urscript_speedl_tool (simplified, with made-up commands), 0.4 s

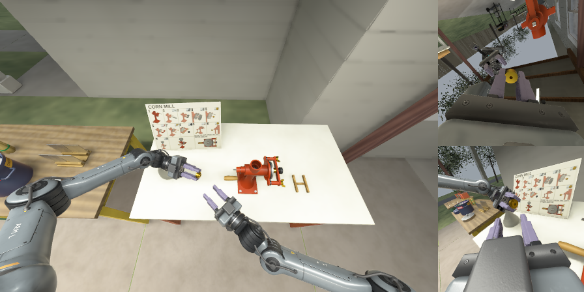R -33 594 151, -69 7 72, 72 11 68, 41. L -96 593 228, 92 -9 -39, 27 -59 76, 26. Base. Camera 832, 0 85 53, 100 0 0

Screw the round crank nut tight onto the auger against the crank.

right: speedl(in_tool([-0.076, 0.082, -0.054, -0.65, 0.00, -0.03]), a=5)
right: rq_move(145)
left: speedl(in_tool([0.110, 0.037, 0.095, -0.36, 0.30, -0.39]), a=5)
left: rq_move(254)
set_base([0.000, 0.000, 0.000])
